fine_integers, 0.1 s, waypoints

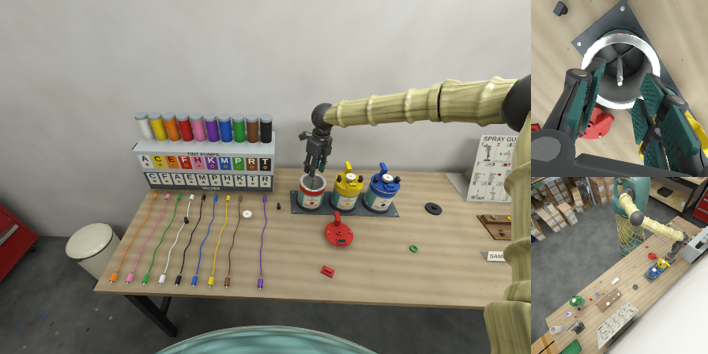R 833 -200 205, 0 0 -100, 58 -82 0, 40. Base. Camera 133 0 817, 73 0 -68, -1 -100 0
83285,-20013,20500,-29909,-9474,10,3987,0,0,0

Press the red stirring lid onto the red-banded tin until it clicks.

77320,-23259,22942,-30510,-7325,-31,3986,-3,0,12
